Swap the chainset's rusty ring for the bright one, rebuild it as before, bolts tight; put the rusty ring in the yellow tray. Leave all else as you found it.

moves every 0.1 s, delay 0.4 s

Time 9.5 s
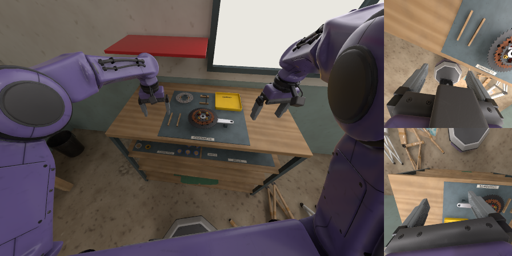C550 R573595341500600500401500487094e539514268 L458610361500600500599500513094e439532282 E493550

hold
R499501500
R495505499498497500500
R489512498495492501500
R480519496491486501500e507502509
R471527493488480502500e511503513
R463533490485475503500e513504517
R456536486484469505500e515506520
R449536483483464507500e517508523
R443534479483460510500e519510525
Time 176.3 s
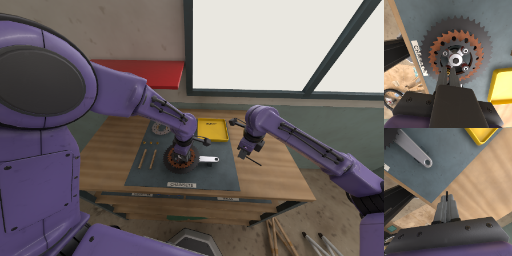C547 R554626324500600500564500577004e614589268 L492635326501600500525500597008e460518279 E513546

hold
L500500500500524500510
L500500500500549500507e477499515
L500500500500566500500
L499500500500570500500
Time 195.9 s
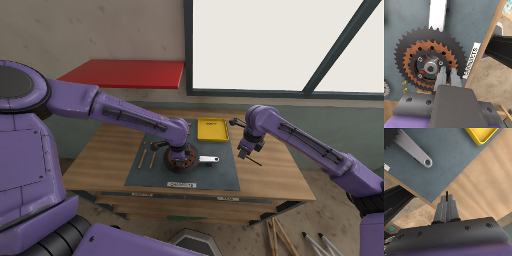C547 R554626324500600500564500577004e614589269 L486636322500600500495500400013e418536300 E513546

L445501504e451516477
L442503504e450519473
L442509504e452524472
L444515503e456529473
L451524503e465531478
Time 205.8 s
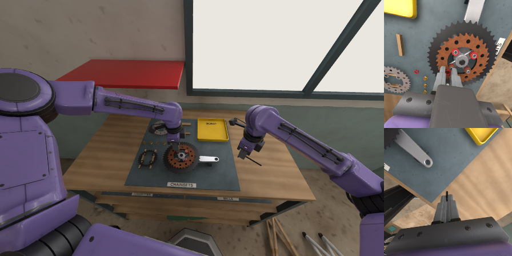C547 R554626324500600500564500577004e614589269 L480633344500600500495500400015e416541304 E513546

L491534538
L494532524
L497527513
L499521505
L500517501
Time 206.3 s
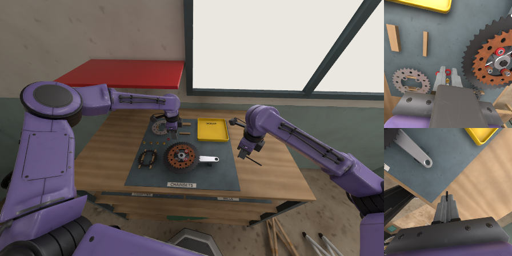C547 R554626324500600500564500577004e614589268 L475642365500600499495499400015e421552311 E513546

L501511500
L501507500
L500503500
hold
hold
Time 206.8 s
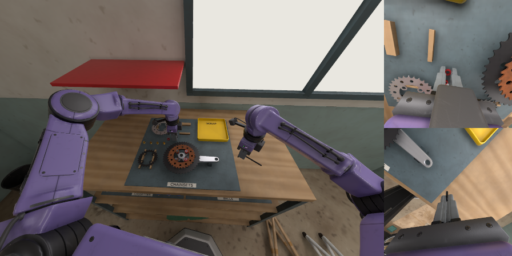C547 R554626324500600500564500577004e614589269 L475651368500600500495500400015e424557314 E513546

hold
L500500500500500500510
L500500500500500500509
L500499500
L500494500
L500488500
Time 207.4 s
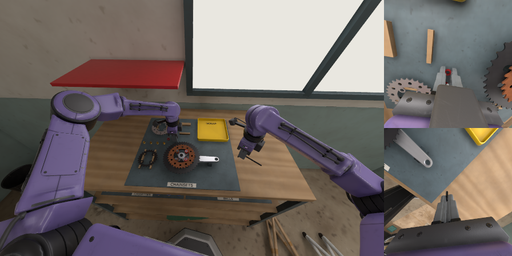C547 R554626324500600500564500577004e614589269 L475652368500600500495500400020e424557314 E513546

L501482498e496493497
L502478494e494490495
L507469484e492482491
L511463472
L517465458
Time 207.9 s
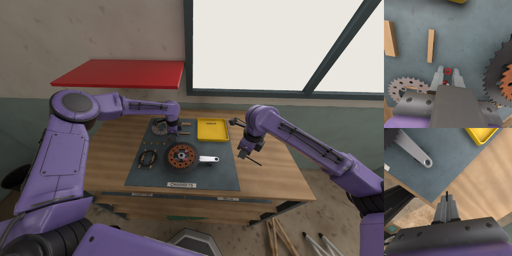C547 R554626324500600500564500577004e614589268 L475650369500600501495501400024e423556313 E513546

L521473448
L524484442
L524492439e502479487
L523497442e505483490
L521499447e507486492
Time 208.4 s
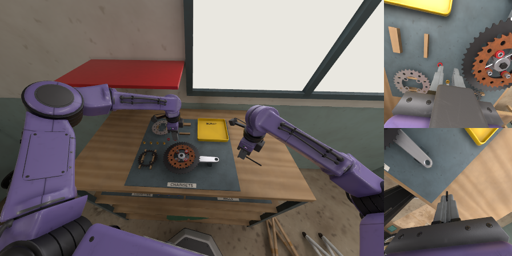C547 R554626324500600500564500577004e614589269 L479636358501600501495501400024e420545307 E513546

L517503458
L513506469
L508511482
L504513491
L501511497
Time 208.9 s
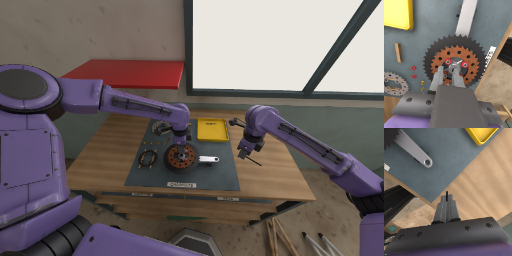C547 R554626324500600500564500577004e614589269 L489633333500600501495501400024e422537303 E513546

L500507499
hold
L500501500500500500476
L500500500
hold
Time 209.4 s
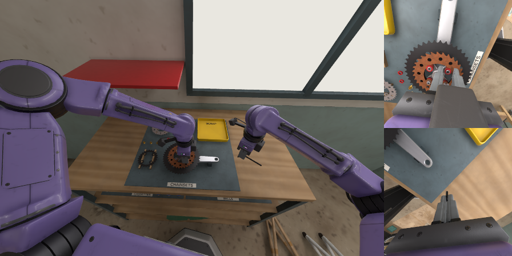C547 R554626324500600500564500577004e614589268 L492637326500600501495501400024e425537303 E513546

hold
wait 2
L500494500
L499489502
L498486509
L496489518
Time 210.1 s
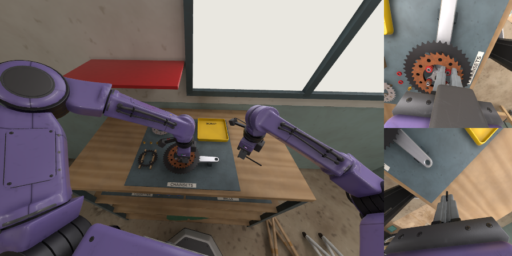C547 R554626324500600500564500577004e614589269 L492638326500600500495500400015e425537304 E513546

L494493533
L492498546e498515511
L490500556e500520514
L489503561e504523516
L489511561e509525517
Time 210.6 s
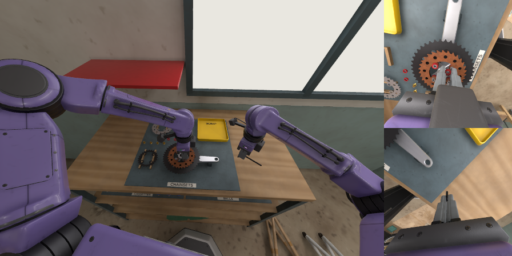C547 R554626324500600500564500577004e614589269 L491633332500600500495500400015e424537303 E513546

L490521557e513528518
L492530547e514530518
L493533536e512529515
L496531522
L498526511
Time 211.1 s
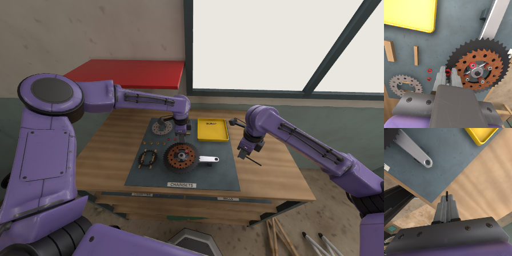C547 R554626324500600500564500577004e614589269 L487636358500600500495500400015e426547310 E513546

L500520504
L500517501
L500512500
L500507500
hold
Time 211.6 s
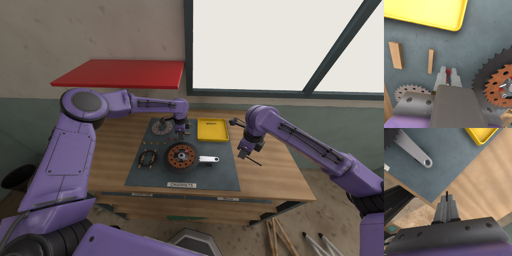C547 R554626324500600500564500577004e614589268 L485649368500600500495500400014e430557315 E513546

hold
hold
L500500499500500500510
hold
L500500500
hold
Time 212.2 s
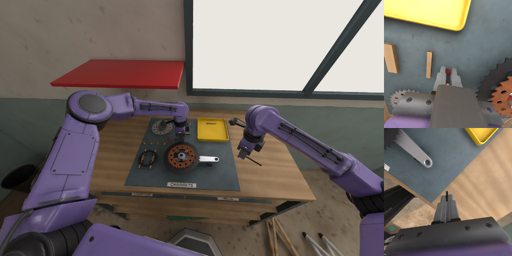C547 R554626324500600500564500577004e614589269 L485652368500600501495501400014e431559316 E513546

L500497500
L500491500
L500485499
L501481498
L504475491
L509467482
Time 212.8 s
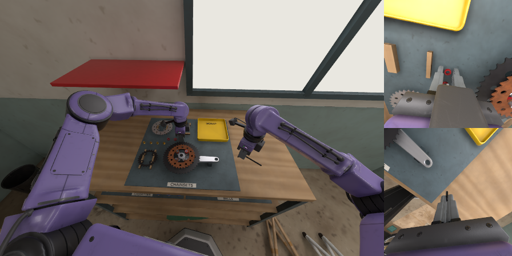C547 R554626324500600500564500577004e614589269 L485652368500600500495500400024e431558316 E513546

L514464469e493473487
L518467456e492472485
L517476448
L512486446
L506496451
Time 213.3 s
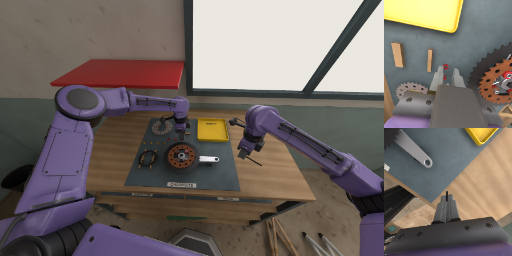C547 R554626324500600500564500577004e614589268 L486643365500600501495501400024e430552313 E513546

L503503461
L501509475
L501512487
L500513495
L500509498e499506504
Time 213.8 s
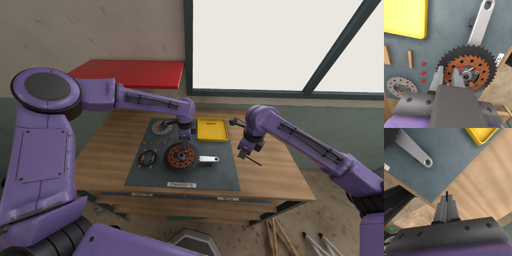C547 R554626324500600500564500577004e614589269 L492633343500600501495501400024e426540306 E513546

L500505499
L500501500
L500500500500500500476
hold
L500500500
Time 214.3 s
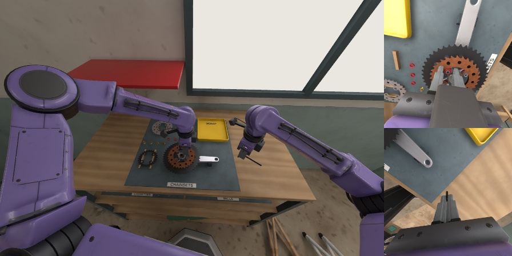C547 R554626324500600500564500577004e614589268 L492637338500600500495500400024e426541306 E513546

hold
hold
hold
L500495500
L500489501
L501486508
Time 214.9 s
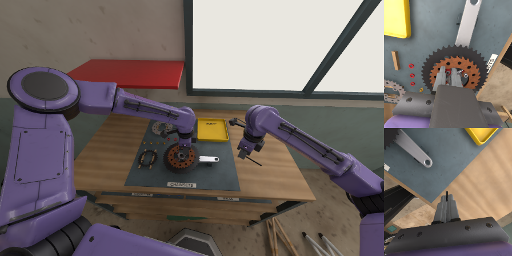C547 R554626324500600500564500577004e614589269 L493638338500600500495500400015e426541307 E513546

L501488518
L502494533
L503500545
L504508555e517525517
L504515557e520531519
L503527548
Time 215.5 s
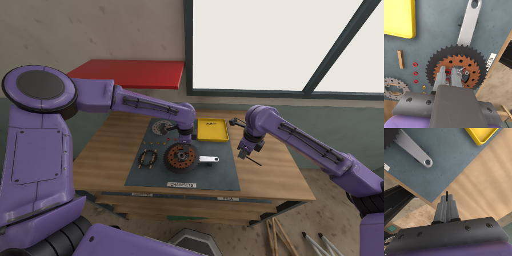C547 R554626324500600500564500577004e614589269 L493633342500600500495500400015e427541307 E513546

L502536534
L501535519
L501529509
L500521504
L500517501
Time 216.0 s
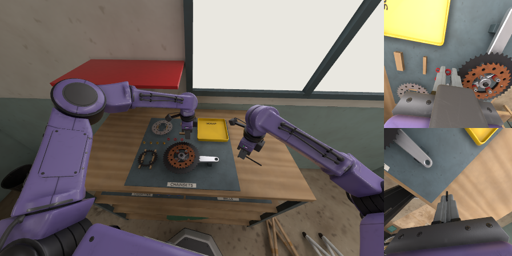C547 R554626324500600500564500577004e614589268 L494639364500600499495499400015e436553314 E513546

L500511500
L500507500
L500503500
hold
hold
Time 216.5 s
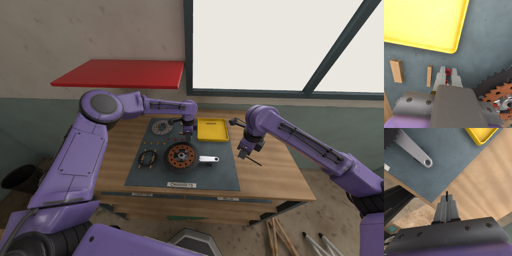C547 R554626324500600500564500577004e614589269 L495651368500600500495500400015e439559317 E513546

hold
L500500500500500500510
L500500500500500500509
hold
hold
L500497500
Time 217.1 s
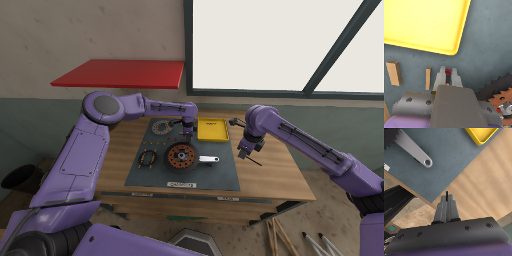C547 R554626324500600500564500577004e614589269 L495652368500600500495500400015e439560317 E513546

L500491500
L500485499
L500480498
L498474492e490485495
L497464483e483477490
L494462469500500500511
